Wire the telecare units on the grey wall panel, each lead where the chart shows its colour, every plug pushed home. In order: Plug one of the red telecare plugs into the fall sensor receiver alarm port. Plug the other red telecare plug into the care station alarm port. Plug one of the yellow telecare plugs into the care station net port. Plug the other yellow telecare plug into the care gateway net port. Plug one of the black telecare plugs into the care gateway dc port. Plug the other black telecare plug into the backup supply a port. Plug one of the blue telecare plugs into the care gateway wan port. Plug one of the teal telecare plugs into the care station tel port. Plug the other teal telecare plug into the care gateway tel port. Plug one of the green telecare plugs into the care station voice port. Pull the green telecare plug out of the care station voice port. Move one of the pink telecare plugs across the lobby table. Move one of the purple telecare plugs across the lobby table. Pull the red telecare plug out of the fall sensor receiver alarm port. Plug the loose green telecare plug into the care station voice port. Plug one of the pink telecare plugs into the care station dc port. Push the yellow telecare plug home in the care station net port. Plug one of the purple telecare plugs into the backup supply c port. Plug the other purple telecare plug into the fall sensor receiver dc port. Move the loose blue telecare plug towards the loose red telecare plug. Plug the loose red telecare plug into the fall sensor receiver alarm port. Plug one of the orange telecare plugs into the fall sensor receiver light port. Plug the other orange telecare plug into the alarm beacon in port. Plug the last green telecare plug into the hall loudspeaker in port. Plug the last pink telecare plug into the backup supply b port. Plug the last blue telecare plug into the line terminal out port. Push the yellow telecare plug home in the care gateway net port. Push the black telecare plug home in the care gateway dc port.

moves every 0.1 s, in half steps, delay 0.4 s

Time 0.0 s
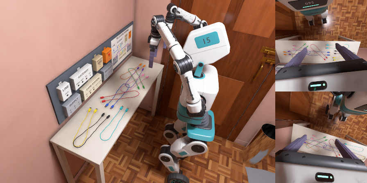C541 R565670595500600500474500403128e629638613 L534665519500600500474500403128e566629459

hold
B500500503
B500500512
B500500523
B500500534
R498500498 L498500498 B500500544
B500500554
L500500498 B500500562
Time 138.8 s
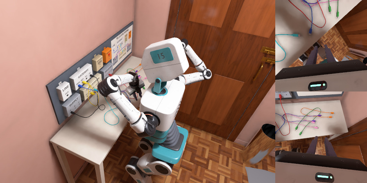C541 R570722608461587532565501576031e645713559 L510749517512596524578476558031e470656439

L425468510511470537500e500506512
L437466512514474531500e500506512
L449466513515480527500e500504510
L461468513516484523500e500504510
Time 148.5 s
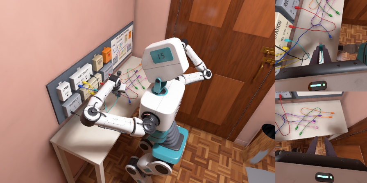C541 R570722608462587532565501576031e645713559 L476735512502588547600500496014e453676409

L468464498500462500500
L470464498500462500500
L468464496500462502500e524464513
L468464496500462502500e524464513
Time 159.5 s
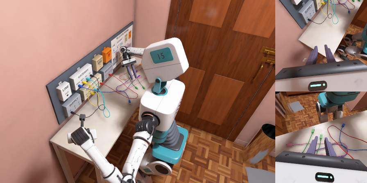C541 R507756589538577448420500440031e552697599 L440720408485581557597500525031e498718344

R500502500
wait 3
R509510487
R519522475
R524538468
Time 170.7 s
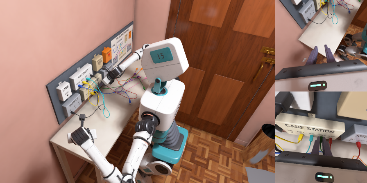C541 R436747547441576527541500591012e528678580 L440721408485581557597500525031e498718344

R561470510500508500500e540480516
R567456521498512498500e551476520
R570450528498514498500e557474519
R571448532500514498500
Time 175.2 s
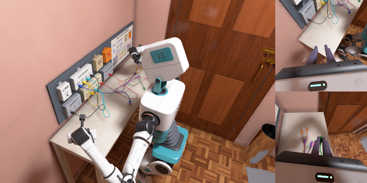C541 R531738615542577548576499435012e576676596 L440720408485581557597500525031e498718344

R544568539500504498500e541576510
R536564533500502500500e534558502
R529560528e529546499
R521554520
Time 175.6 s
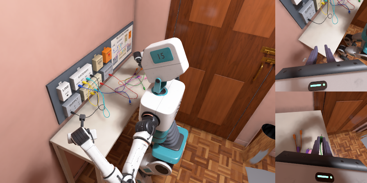C541 R542754625545577546572499431012e586693601 L440720408485581557597500525031e498718344

R512548512
R505534505
R502520500500500502519
R500508500
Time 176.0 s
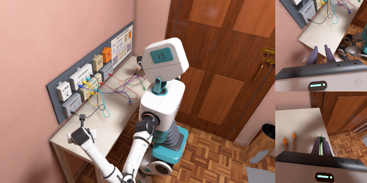C541 R549768631545577546572499430012e593703601 L440720408485581557597500525031e498718344

R500502500500500500500
hold
R498498500
R498486498
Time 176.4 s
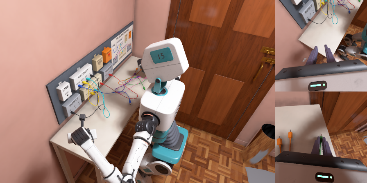C541 R550773632545577546572500430016e593704601 L440720408485581557597500525031e498718344

R496468497
R490444490
R479426480
R476428477e482460501
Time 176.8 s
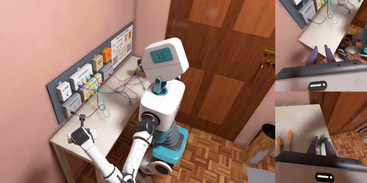C541 R550773632545577546572499430031e593704601 L440720408485581557597500525031e498718344

R479440480e478446498
R488462488e484460497
R497488495
hold
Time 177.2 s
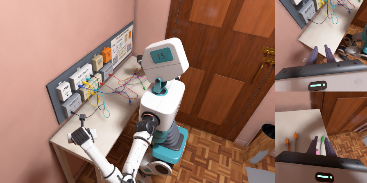C541 R547760629544577546572500431031e592702601 L440720408485581557597500525031e498718344

hold
hold
R485500495500502502500
R468502488497502504500
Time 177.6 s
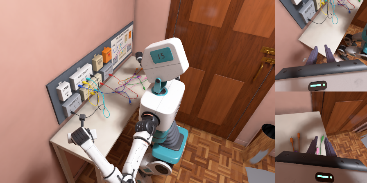C541 R545753626545577546572500430031e589694601 L440720408485581557597500525031e498718344

R449504480495504505500
R434508473492506509500
R424508469492506509500
R424506469492506509500
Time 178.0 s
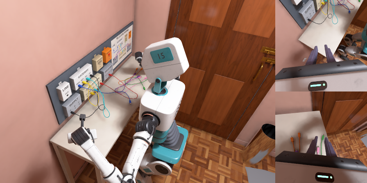C541 R542753626545577545571500430031e588694601 L440720408485581557597500525031e498718344

R426506472492506511500e437478490
R428508474492506511500
R443506479495506507500
R462504485495504505500
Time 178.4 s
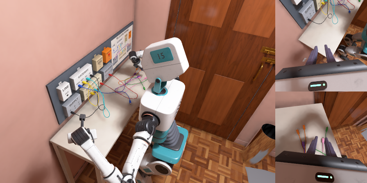C541 R526755619542582538568500426031e571687600 L440720408485581557597500525031e498718344

R481502492
hold
hold
hold
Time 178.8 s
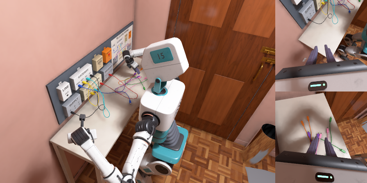C541 R513756614539586532564500423031e560684598 L440721408485581557597500525031e498718344

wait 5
R515512505500502500500
R533528510500504500500
R546542515500508500500
R552550516500510500500
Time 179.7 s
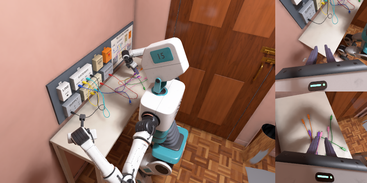C541 R512756614539587532564500423031e560684598 L440720408485581557597500525031e498718344

R544546513
R531540508500504500500
R516530503
R506520501
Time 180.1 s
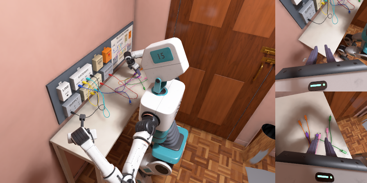C541 R520763616540587530561500421031e568689600 L440720408485581557597500525031e498718344

R503510496
R506502491e507514503
R511502486e516512503
R513502484
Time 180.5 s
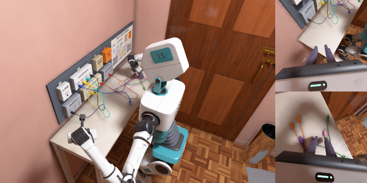C541 R526771618541587529559500419031e571692601 L440720408485581557597500525031e498718344

R511502484
R509500487
R505496493
R498486498
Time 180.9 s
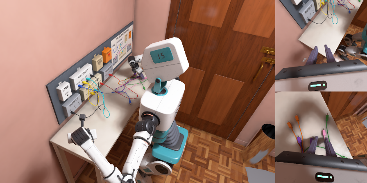C541 R527772616540587530559500419031e572694602 L440721408485581557597500525031e498718344

R480472500
R465466502
R463470503
R467478504
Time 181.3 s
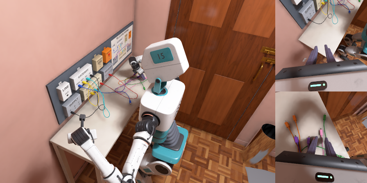C541 R529771614540587530559500419031e574694602 L440720408485581557597500525031e498718344

R482488501
hold
hold
hold
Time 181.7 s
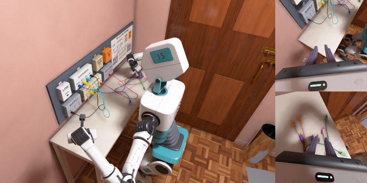C541 R522764614541587529559500419031e567691601 L440720408485581557597500525031e498718344

hold
R507510507502502502495
R515520517502504502500
R522530523500504500500
R526534523500504500500
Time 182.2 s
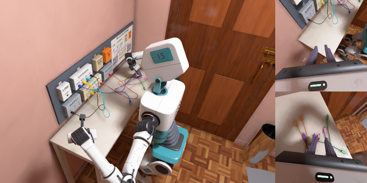C541 R520763614541587529559500419031e566690601 L440720408485581557597500525031e498718344

R517532517500504500500
R507526507
R500518502
R500514500
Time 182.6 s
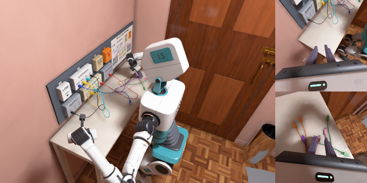C541 R524768618541587529557501418026e570693602 L440720408485581557597500525031e498718344

R497508495
R492502490
R488498488
R490498488
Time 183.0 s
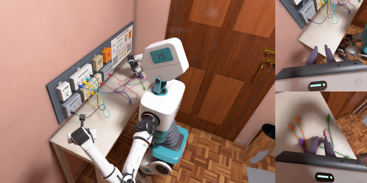C541 R525773620541587528555500417026e570695602 L440720408485581557597500525031e498718344

hold
hold
R500500500500500500474
hold
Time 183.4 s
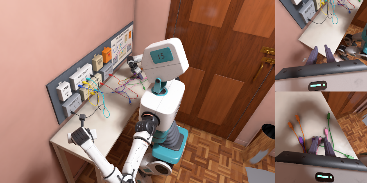C541 R524774618541587528555501417026e568695602 L440720408485581557597500525031e498718344

hold
hold
hold
hold
